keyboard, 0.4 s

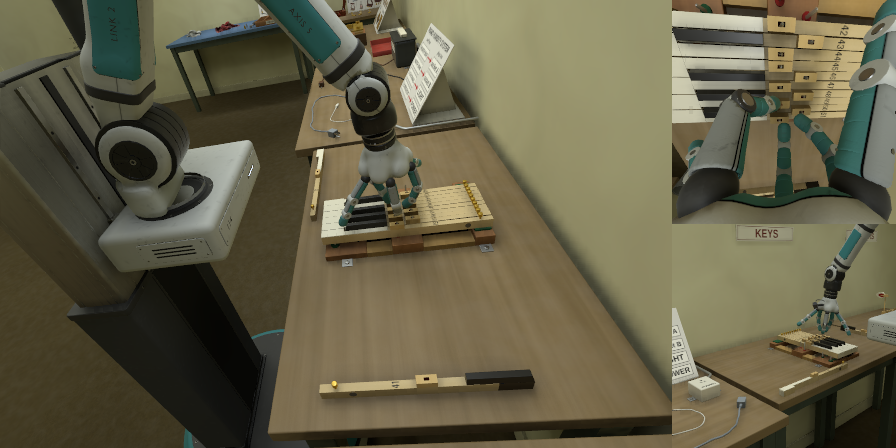R 49 439 607, 12 99 9, 60 0 -80, 26, tips 0 -21 147, 112 -36 130, 12 17 146, -12 17 147, -112 -37 129. Base. Camera 537, -11 61 78, 98 17 0

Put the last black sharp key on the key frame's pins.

> a2 s73 k1 q30 j1 x1 little -1 0 0
